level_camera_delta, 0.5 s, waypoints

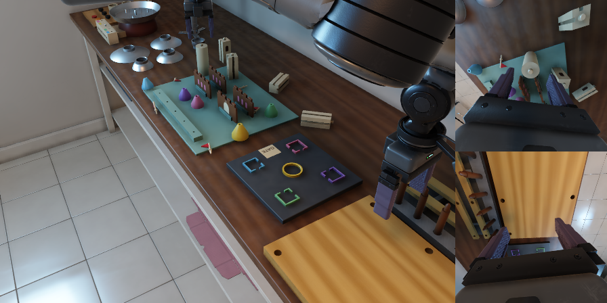R 287 527 532, 0 100 0, -80 0 -60, 94. L -121 581 1446, 0 100 0, 100 0 1, 68. Base. Camera 748, -2 61 79, 100 4 0

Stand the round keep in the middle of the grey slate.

R500500500 L499563497501500500500 B500500500
